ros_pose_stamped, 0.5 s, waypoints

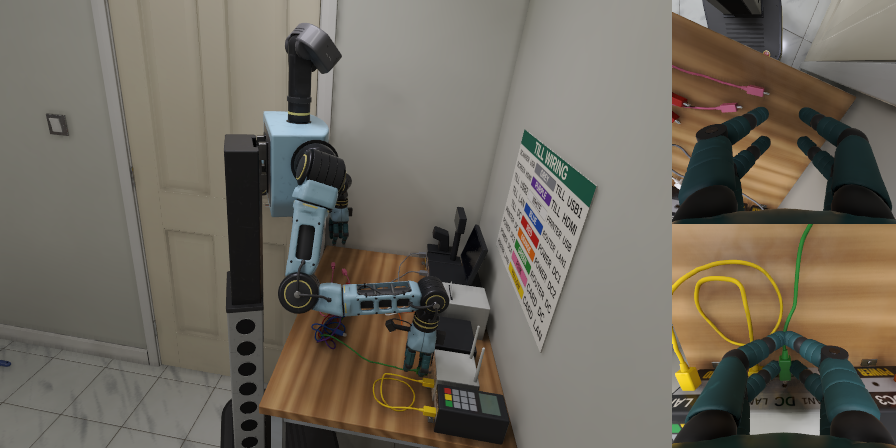R 299 -407 49, -5 2 -100, 39 92 0, 0, tips 19 -3 130, 19 6 131, -19 13 131, -19 -10 130. L 244 233 98, 0 0 -100, 0 100 0, 31, tips 18 23 131, 19 -24 131, -19 -23 131, -19 23 131. Base. Camera -114 -1136 798, 22 88 -41, 97 -22 6
right_pose: {position: {x: 0.2994, y: -0.4069, z: 0.0493}, orientation: {x: -0.201, y: -0.979, z: -0.003, w: 0.025}}
right_gripper: {position: 0.0000}
right_thumb: {thumb_x: 0.0190, thumb_y: -0.0035, thumb_z: 0.1302}
right_index: {index_x: 0.0186, index_y: 0.0056, index_z: 0.1313}
right_middle: {middle_x: -0.0186, middle_y: 0.0127, middle_z: 0.1306}
right_ring: {ring_x: -0.0186, ring_y: -0.0105, ring_z: 0.1305}
left_pose: {position: {x: 0.2442, y: 0.2334, z: 0.0982}, orientation: {x: -0.001, y: 1.000, z: 0.000, w: 0.002}}
left_gripper: {position: 0.0306}
left_thumb: {thumb_x: 0.0183, thumb_y: 0.0231, thumb_z: 0.1314}
left_index: {index_x: 0.0186, index_y: -0.0237, index_z: 0.1310}
left_middle: {middle_x: -0.0186, middle_y: -0.0232, middle_z: 0.1311}
left_ring: {ring_x: -0.0186, ring_y: 0.0235, ring_z: 0.1310}
base: {forward: 0.0000, left: 0.0000, turn_left: 0.000}

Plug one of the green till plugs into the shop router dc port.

right_pose: {position: {x: 0.3126, y: -0.4119, z: 0.0513}, orientation: {x: -0.202, y: -0.979, z: -0.003, w: 0.024}}
right_gripper: {position: 0.0003}
right_thumb: {thumb_x: 0.0188, thumb_y: 0.0242, thumb_z: 0.1106}
right_index: {index_x: 0.0186, index_y: -0.0349, index_z: 0.0958}
right_middle: {middle_x: -0.0186, middle_y: -0.0274, middle_z: 0.1010}
right_ring: {ring_x: -0.0186, ring_y: 0.0295, ring_z: 0.1001}
left_pose: {position: {x: 0.2438, y: 0.2332, z: 0.0982}, orientation: {x: 0.000, y: 1.000, z: 0.000, w: 0.001}}
left_gripper: {position: 0.0304}
left_thumb: {thumb_x: 0.0181, thumb_y: 0.0229, thumb_z: 0.1307}
left_index: {index_x: 0.0186, index_y: -0.0240, index_z: 0.1313}
left_middle: {middle_x: -0.0186, middle_y: -0.0231, middle_z: 0.1317}
left_ring: {ring_x: -0.0186, ring_y: 0.0236, ring_z: 0.1309}
base: {forward: 0.0000, left: -0.0001, turn_left: 0.000}
